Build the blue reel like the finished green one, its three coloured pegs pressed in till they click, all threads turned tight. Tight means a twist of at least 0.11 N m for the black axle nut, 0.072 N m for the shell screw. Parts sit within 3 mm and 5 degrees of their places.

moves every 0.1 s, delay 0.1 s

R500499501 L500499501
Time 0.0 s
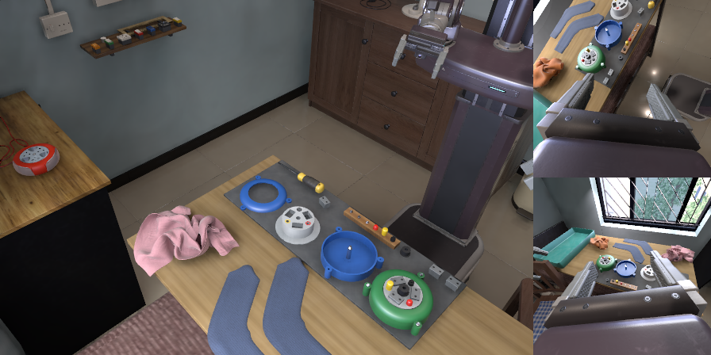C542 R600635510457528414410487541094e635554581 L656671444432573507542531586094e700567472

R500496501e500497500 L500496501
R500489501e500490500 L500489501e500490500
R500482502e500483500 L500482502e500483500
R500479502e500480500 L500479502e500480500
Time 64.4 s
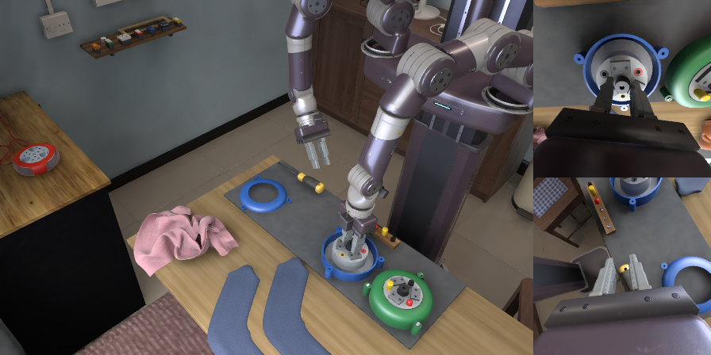C542 R546715505528579446412500453027e533600538 L562729440499600499566500425031e585606451

L501499500501443500500
L501499500501442501500
L501499500501442501500
L501499500501443501500
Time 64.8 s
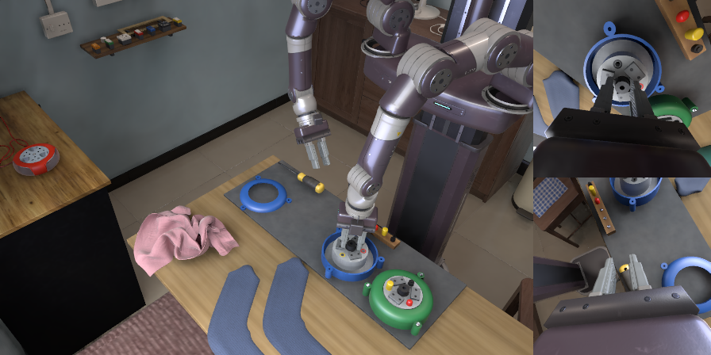C542 R546715505528579446412500453027e533600538 L562729440500600500600501504031e585606451

L502499501501443501500
L501499501501443500500
L501500500501443500500
L501500500500443501500
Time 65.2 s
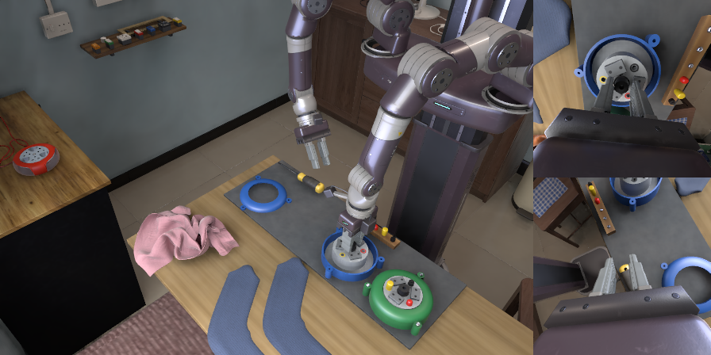C542 R546715505528579446412500453027e533600538 L562729440500600500561500579031e585606451

L501499500500443501500
L501499500501447500488
L501499500501467500500
L501499500500489500500
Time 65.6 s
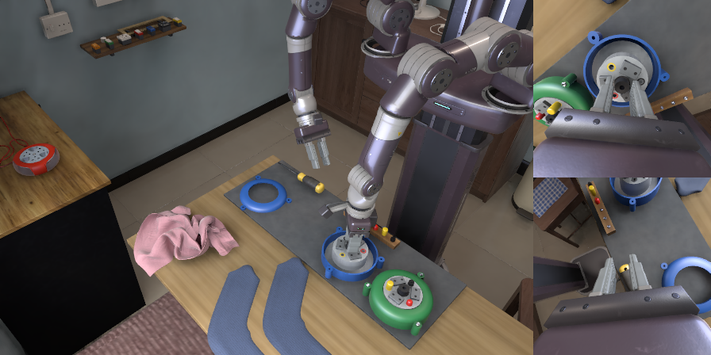C542 R546715505528579446412500453027e533600538 L562729440500600500485500599024e585606451

hold
L501499500500500500494
hold
hold
L501500500499525500500
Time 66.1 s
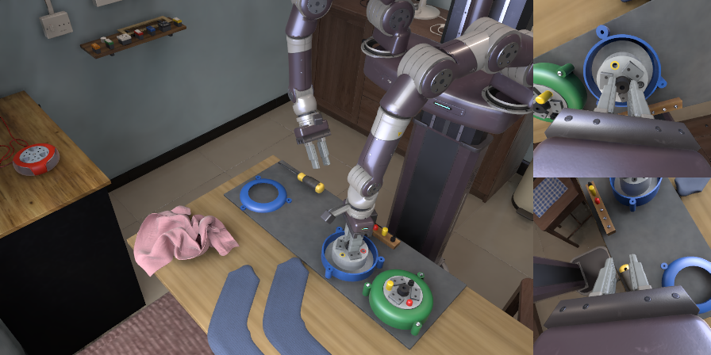C542 R546715505528579446412500453027e533600538 L562729440500600500481500598024e585606451

L501501500499549500500
L501501500499557500500
L501501500499558500500
L501501500499558500500
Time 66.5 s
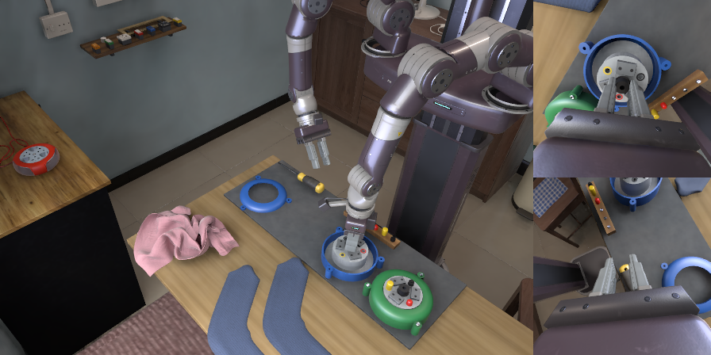C542 R546715505528579446412500453027e533600538 L562729440499600500549501587024e585606451

L501501500499557500500
L501501500499557500500
L501501500499558500500
L501501500499558500500
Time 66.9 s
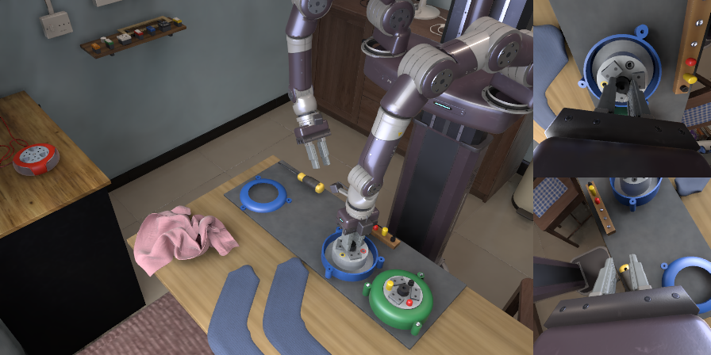C542 R546715505528579446412500453027e533600537 L562729440499600500598501518024e586606451

L501501500499557499500
L501501500499557499500
L501501500499558500500
L501501500499558500500
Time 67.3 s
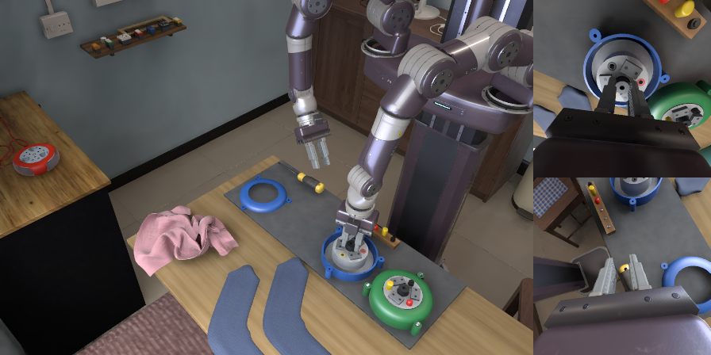C542 R546715505528579446412500453027e533600537 L562729440499600500577500436024e586606451

L502501500499558499500
L502501500499558499500
L502501500499557500500
L502501500499557500500
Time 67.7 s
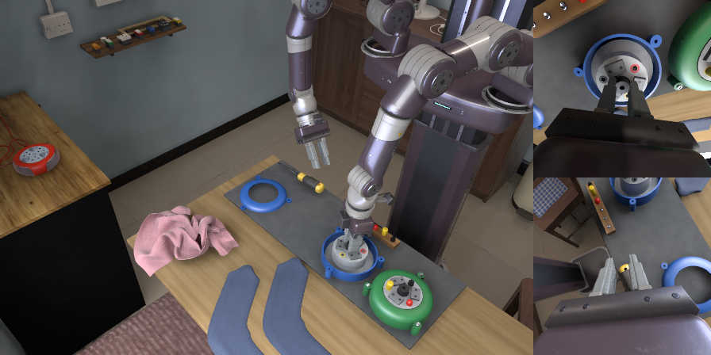C542 R546715505528579446412500453027e533600538 L562729440499600500499500400024e586607451

L502501500498558500500
L502501500498558500500
L501500500499558500500
L501500500499558500500
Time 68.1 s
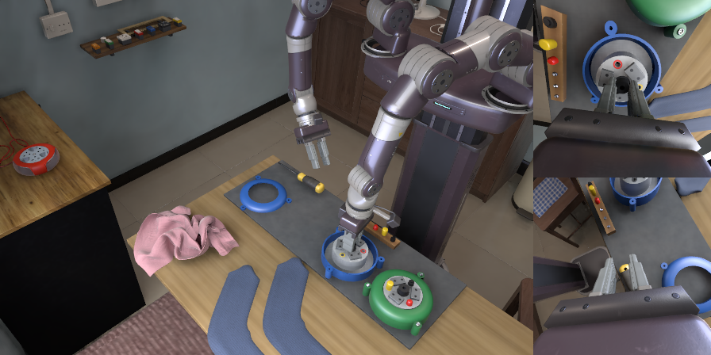C542 R546715505528579446412500453027e533600538 L562729440499600500429499429024e586607451

L501500500498557500500
L501500500498557500500
L501500500499557500500
L501500500499557500500
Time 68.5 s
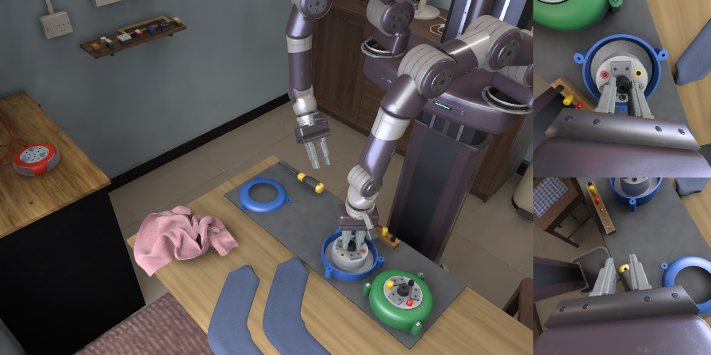C542 R546715505528579446412500453027e533600538 L562729440499600500402499521024e586607451

L501499500499553500510
L501499500499533499507
L501499500500507500500
L502499500501477500500
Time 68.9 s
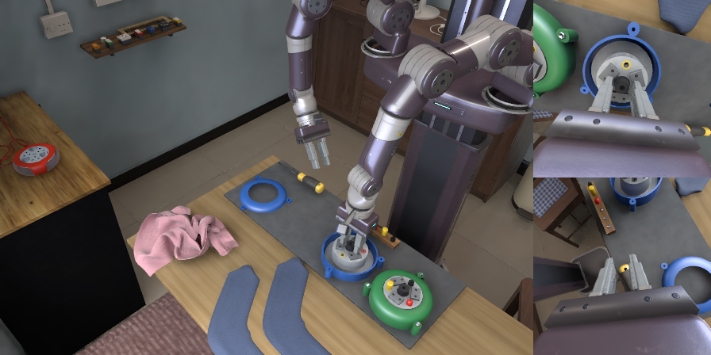C542 R546715505528579446412500453027e533600538 L562729440500600500432500574031e586607451

L502499500501453500500
L501499500500444501500
L501499500500443501500
L501499500501443500500
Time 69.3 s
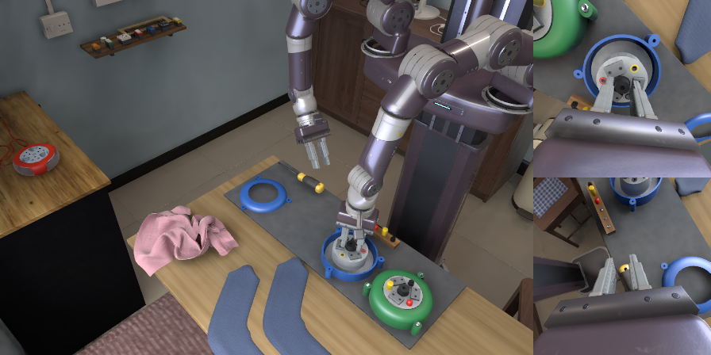C542 R546715505528579446412500453027e533600538 L562729440499600500401499514031e586606451

L501499500501443500500
L501499500501443500500
L501499500501443501500
L501500500501442501500
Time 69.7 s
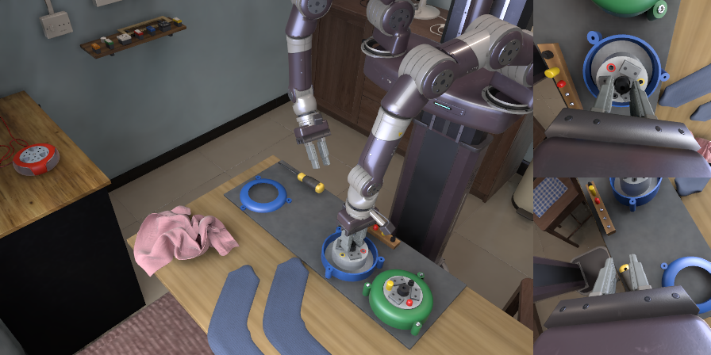C542 R546715505528579446412500453027e533600538 L562729440500600500426500432031e586607451

L501500500501442500500
L501499500501443500500
L501499501500443500500
L501499501501443500500
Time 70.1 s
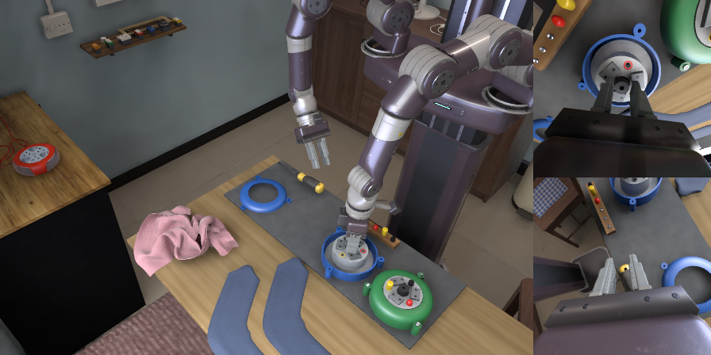C542 R546715505528579446412500453027e533600538 L562729440499600500506500400031e586607452

L501499500501443501500
L501499499501443501500
L501499500501443501500
L501499500501443500500
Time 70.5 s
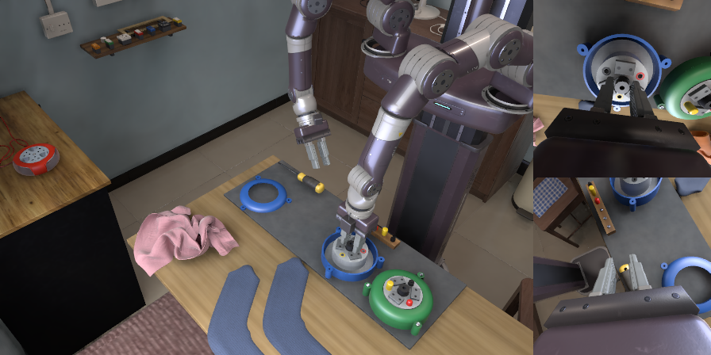C542 R546715505528579446412500453027e533600538 L562729440499600500581501441031e586607451

L502499501501443500500
L501499501500442501500
L501499500500443501500
L502500500501443500500
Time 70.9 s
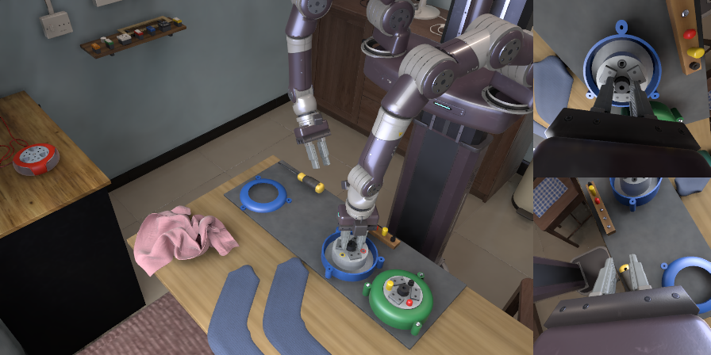C542 R546715505528579446412500453027e533600538 L562729440499600499597501525031e586607452

L501500500501443500500
L501499500501443501500
L501499500501443501500
L501499500501442501500
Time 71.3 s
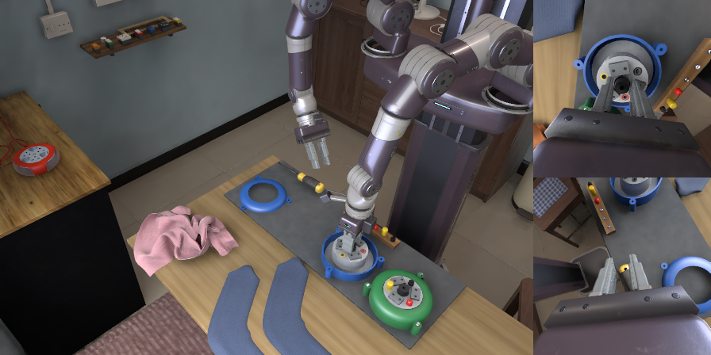C542 R546715505528579446412500453027e533600538 L562729440499600500542500591031e586607451

L501499500500447500488
L501499500500468500500
L501500500500489500500
hold
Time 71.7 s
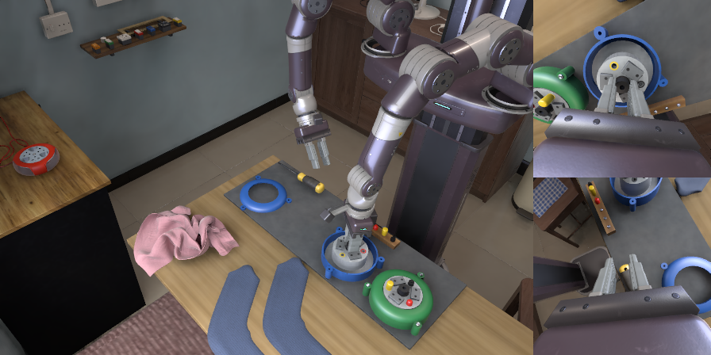C542 R546715505528579446412500453027e533600538 L562729440500600500483500598023e586607452

L501500500500500501494
hold
L501500500500500500500
hold
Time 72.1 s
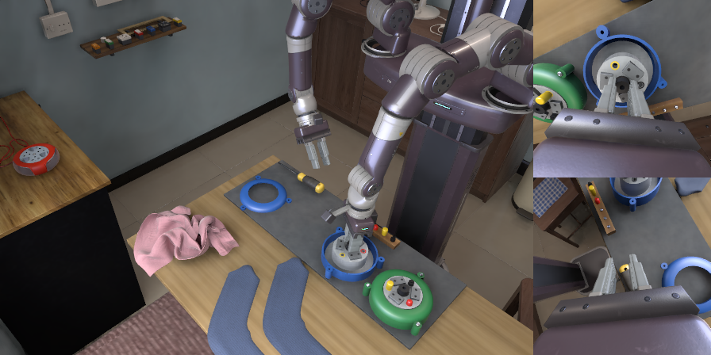C542 R546715505528579446412500453027e533600538 L562729440499600500481500598023e586607452

hold
L501500500500525500500
L501501500499549500500
L501501500499557500500
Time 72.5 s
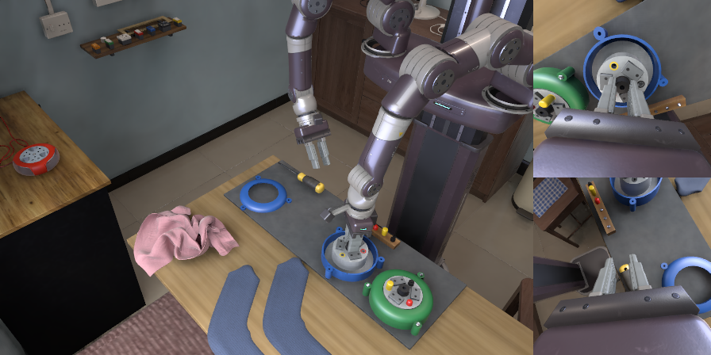C542 R546715505528579446412500453027e533600538 L562729440499600500496500600023e587607451

L501501500499558499500
L501501501499557499500
L501501501499558500500
L501501501499558500500
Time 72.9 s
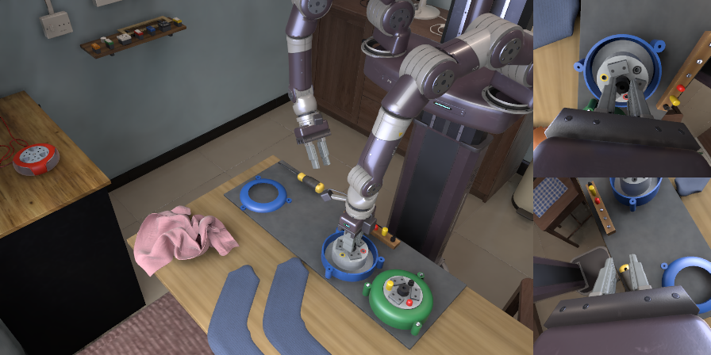C542 R546715505528579446412500453027e533600537 L562729440500600500581500559023e587607452

L501501501499558500500
L501501501499558500500
L501501501500558499500
L501501501500558499500
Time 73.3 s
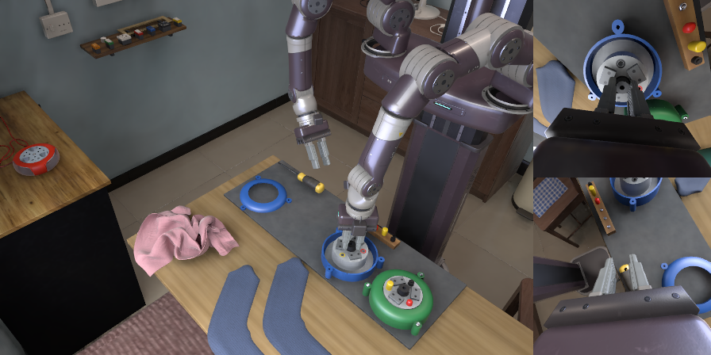C542 R546715505528579446412500453027e533600538 L562729440499600499597501474023e587607452

L502501501499558500500
L502501501499558500500
L502501500499558499500
L502501500499557499500
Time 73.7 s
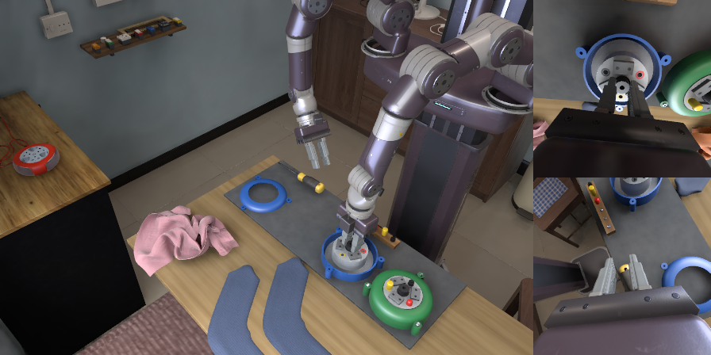C542 R546715505528579446412500453027e533600538 L562729440499600500551500414023e587607452

L502501500499557499500
L502501500499558500500
L502501500499558500500
L502501500498558500500
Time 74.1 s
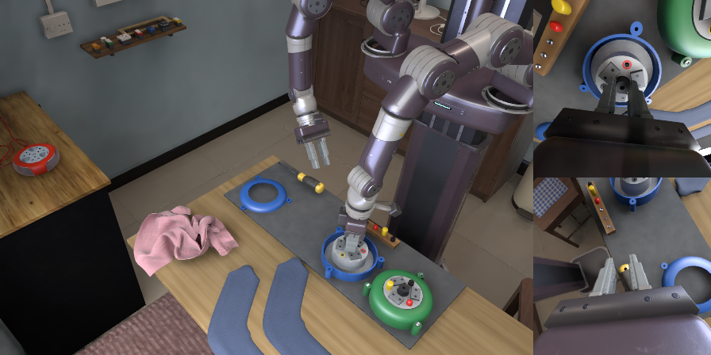C542 R546715505528579446412500453027e533600538 L562729440499600501456500410023e587607451

L502501500498558500500
L501501500499558500500
L501501500499558500500
L501501500498558500500
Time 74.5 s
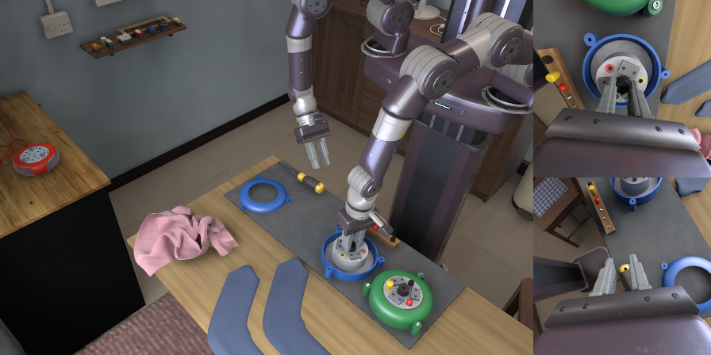C542 R546715505528579446412500453027e533600538 L562729440499600500403500477023e587607452

L501501500498558500500
L501500500499558500500
L501500500500554500510
L501499500500533500508
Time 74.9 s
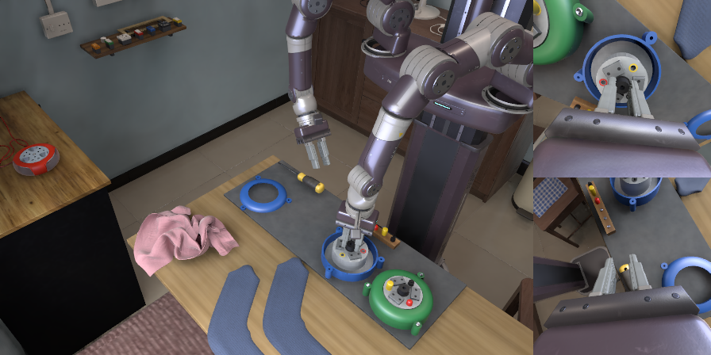C542 R546715505528579446412500453027e533600537 L562729440499600500414500551023e587607452

L501499500499511500500
hold
L501499500500496500500
L501499500500475500500
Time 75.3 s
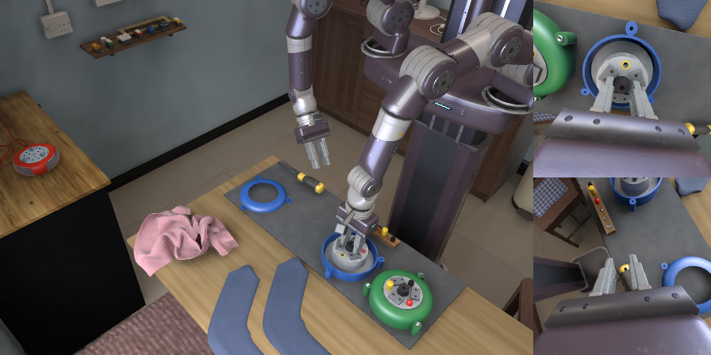C542 R546715505528579446412500453027e533600538 L562729440499600500433500574031e587607452

L501499500501454501500
L501499500501445501500
L501499500501443500500
L501499500501443500500
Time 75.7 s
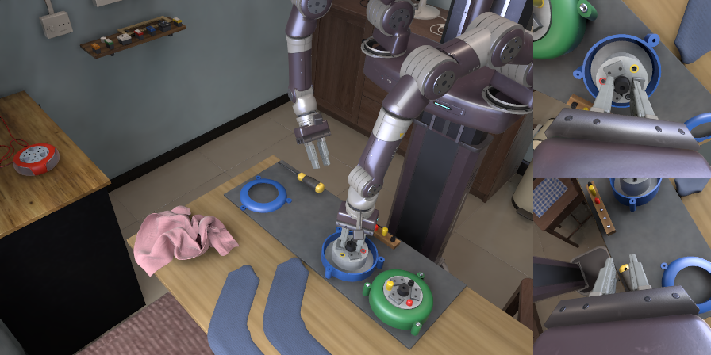C542 R546715505528579446412500453027e533600538 L562729440499600500403499525031e587607452

L501499500500443500500
L501499500500442500500
L501499501501442501500
L502499500501443501500
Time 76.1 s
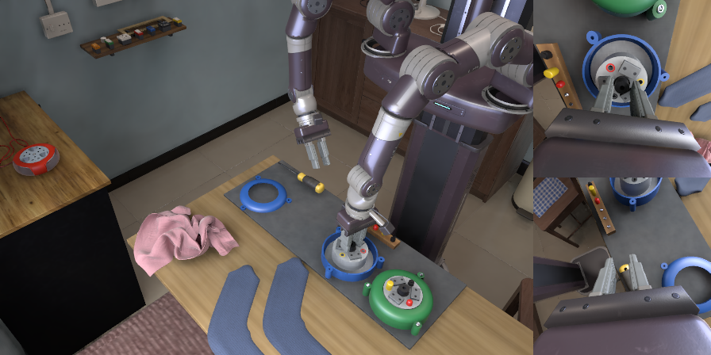C542 R546715505528579446412500453027e533600538 L562729440500600500427499432031e587607452

L502499500501443500500
L501499500501443500500
L501500500501443501500
L501500501501443501500
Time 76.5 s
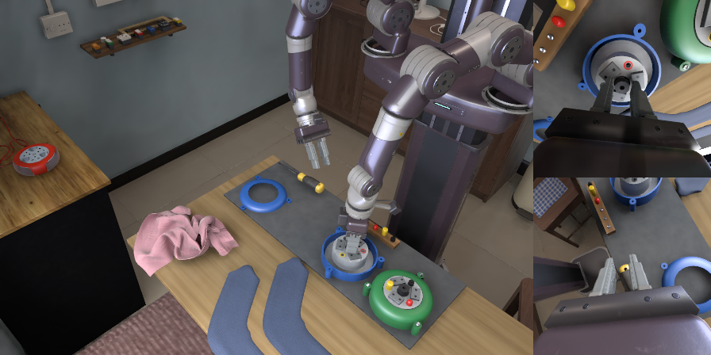C542 R546715505528579446412500453027e533600538 L562729440499600500506500400031e587607452

L501499501501443500500
L501499500501443500500
L501499500501443501500
L502499500501442501500
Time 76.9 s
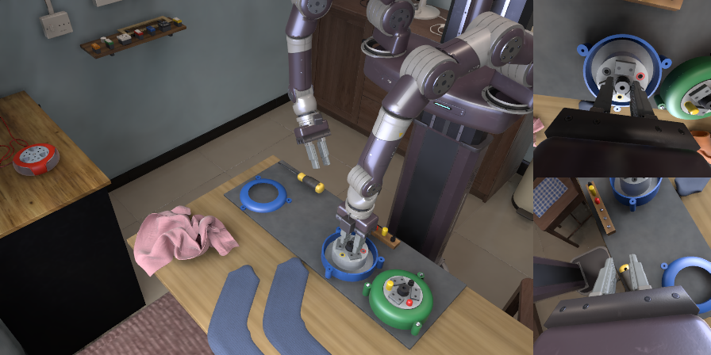C542 R546715505528579446412500453027e533600538 L562729440499600500581500441031e587607452

L502499500501442500500
L501499500501443500500
L500499500500443501500
L501499500500443501500
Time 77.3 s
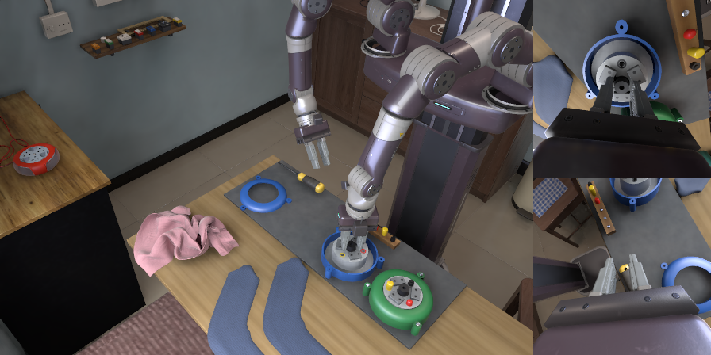C542 R546715505528579446412500453027e533600538 L562729440500600500597501525031e587607452

L501499501501447500488
L501499500501468500500
L502499500500489500500
hold
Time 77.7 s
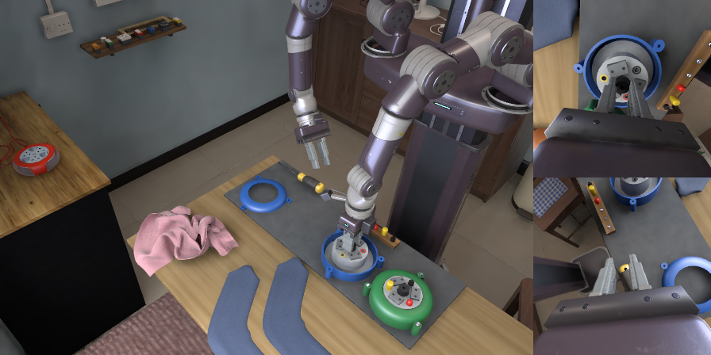C542 R546715505528579446412500453027e533600538 L562729440500600500564500577024e587607452

L501499500500501501494
hold
L501499500500500500500
hold
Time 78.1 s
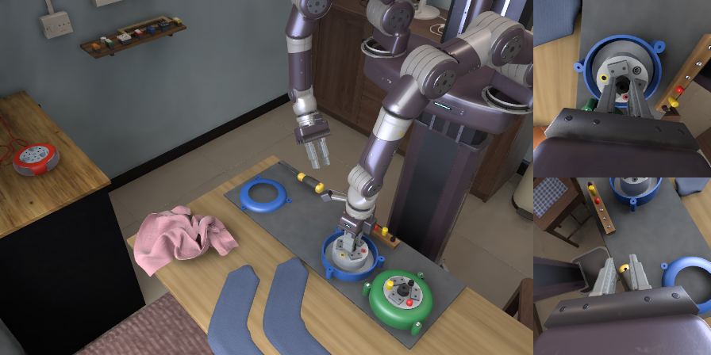C542 R546715505528579446412500453027e533600538 L562729440499600500564500577024e587607452

hold
L501500500499522500500
L501501500499543500500
L501501500500550500500
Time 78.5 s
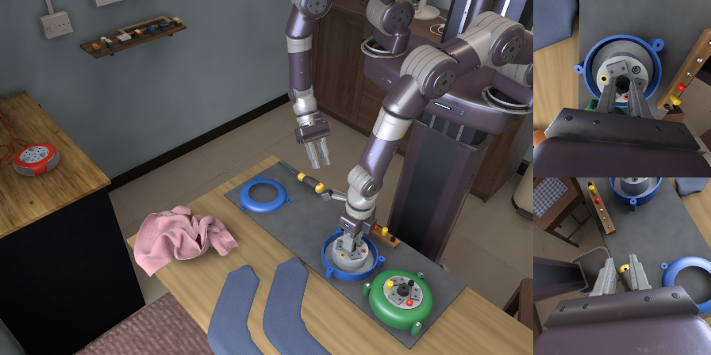C542 R546715505528579446412500453027e533600538 L562729440500600499580501560024e587607452

L501501500500551500500
L501501500499551500500
L501501500499551500500
L501501500499551500500
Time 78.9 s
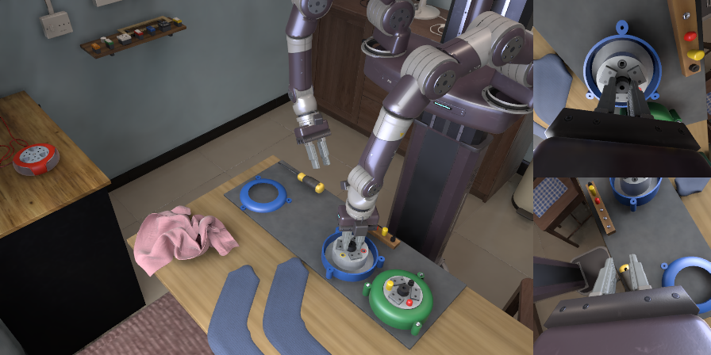C542 R546715505528579446412500453027e533600537 L562729440499600500599501487024e587607452

L501501500499551500500
L501501500499551500500
L501501500499549499490
L501501500499540499500
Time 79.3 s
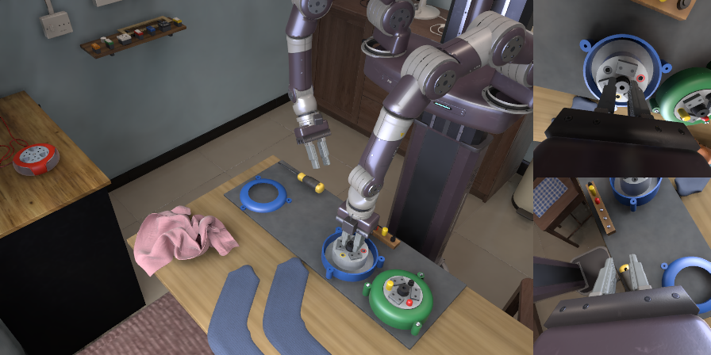C542 R546715505528579446412500453027e533600537 L562729440499600500561501421024e587607452

L501501500499532500500
L501501500499528500500
L501501500499527500500
L501501500499527500500
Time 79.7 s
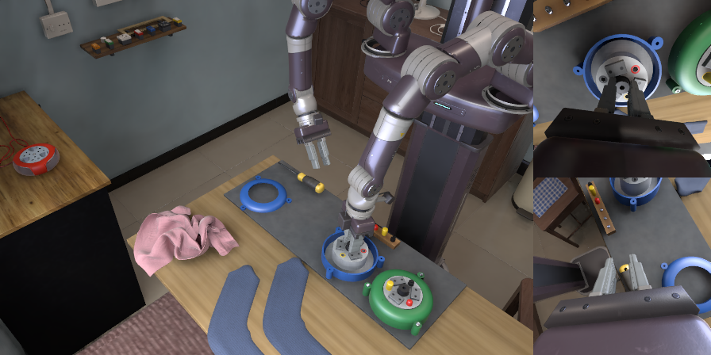C542 R546715505528579446412500453027e533600537 L562729440499600500516500401023e587608452

L501501500499527500500
L501501500499527500500
L501501500499527500500
L501501500499527500500
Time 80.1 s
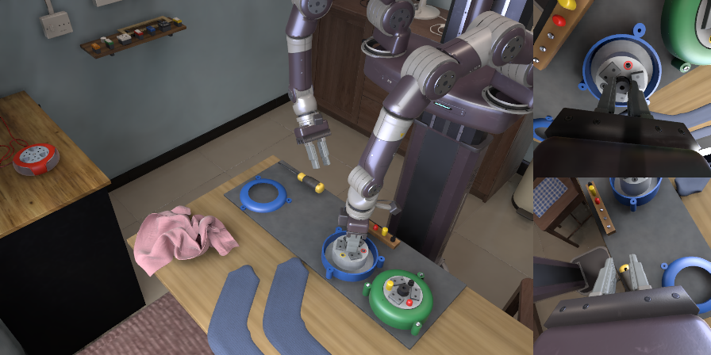C542 R546715505528579446412500453027e533600538 L562729440499600500475500403023e587608452

L501501500499527500500
L501501500499527500500
L501501500499527500500
L501501500499527500500
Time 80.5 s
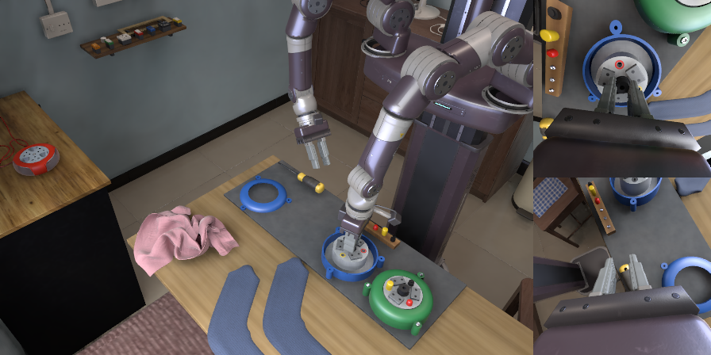C542 R546715505528579446412500453027e533600538 L562729440500600500438500421023e587608452

L501501501499527501500
L501501501499527501500
L501501500499525500500
L501501500499519500500
